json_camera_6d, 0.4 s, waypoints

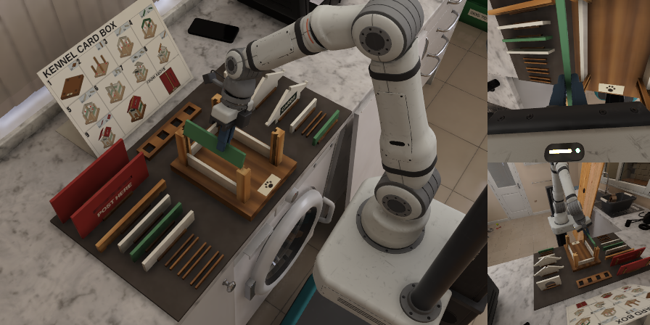R -50 -44 1282, -23 79 57, 55 -38 75, 8. Base. Camera 1213, 0 -59 -81
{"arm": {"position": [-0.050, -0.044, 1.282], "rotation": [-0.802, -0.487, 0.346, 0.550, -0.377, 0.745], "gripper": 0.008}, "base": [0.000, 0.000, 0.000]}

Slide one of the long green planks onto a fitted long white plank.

{"arm": {"position": [-0.056, -0.035, 1.282], "rotation": [-0.803, -0.486, 0.346, 0.592, -0.576, 0.564], "gripper": 0.000}, "base": [0.000, 0.000, 0.001]}
